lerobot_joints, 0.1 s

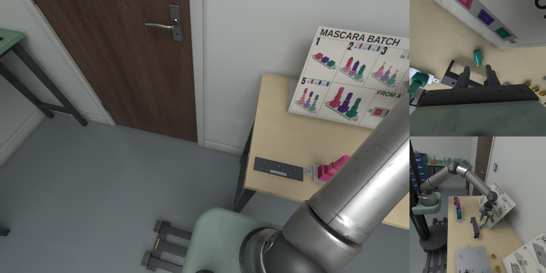R joints 23 45 -21 72 3 68 100, 517 -396 924, -16 -13 -98, 64 -77 0, 37. Torso joints 461. Base. Camera 0 168 1458, 51 14 -85, 27 -96 0
{"j1.pos": 23.5, "j2.pos": 44.9, "j3.pos": -21.1, "j4.pos": 71.8, "j5.pos": 3.4, "j6.pos": 67.9, "j7.pos": 100.0, "grip.pos": 34, "t1.pos": 461.0, "forward.pos": 0.0, "left.pos": 0.0, "turn_left.pos": 0.0}

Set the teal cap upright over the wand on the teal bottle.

{"j1.pos": 23.8, "j2.pos": 46.2, "j3.pos": -20.9, "j4.pos": 72.4, "j5.pos": 3.9, "j6.pos": 66.2, "j7.pos": 99.7, "grip.pos": 34, "t1.pos": 461.1, "forward.pos": 0.0, "left.pos": 0.1, "turn_left.pos": 0.0}
